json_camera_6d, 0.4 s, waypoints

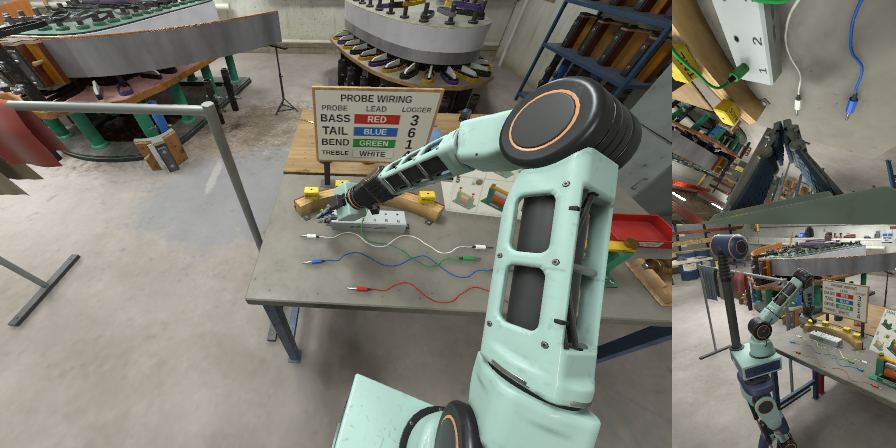R -44 -21 817, -54 26 80, 14 96 -22, 3. Base. Camera 710, 0 -67 -74
{"arm": {"position": [-0.044, -0.021, 0.817], "rotation": [0.831, 0.012, 0.557, 0.137, 0.965, -0.224], "gripper": 0.003}, "base": [0.000, 0.000, 0.000]}

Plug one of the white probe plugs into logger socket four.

{"arm": {"position": [-0.022, -0.004, 0.836], "rotation": [0.776, 0.328, 0.538, -0.042, 0.879, -0.475], "gripper": 0.033}, "base": [0.000, 0.000, 0.000]}
